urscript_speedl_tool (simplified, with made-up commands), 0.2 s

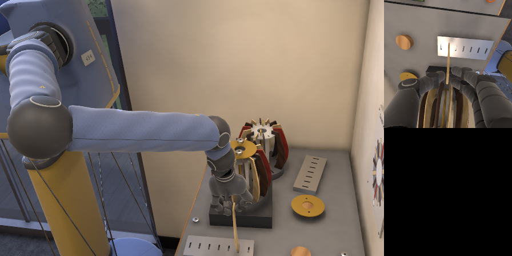R 46 864 955, 11 95 29, -98 5 19, 12, tips 0 -18 176, 15 17 178, -15 17 178. Base. Camera 1071, -5 51 86, 100 10 0

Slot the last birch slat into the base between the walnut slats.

speedl(in_tool([-0.002, 0.001, 0.011, 0.00, 0.00, 0.00]), a=5)
rq_move(235)
set_thumb([0.000, 0.000, 0.000])
set_index([0.000, 0.000, 0.000])
set_middle([0.000, 0.000, 0.000])
set_base([0.000, 0.000, 0.00])
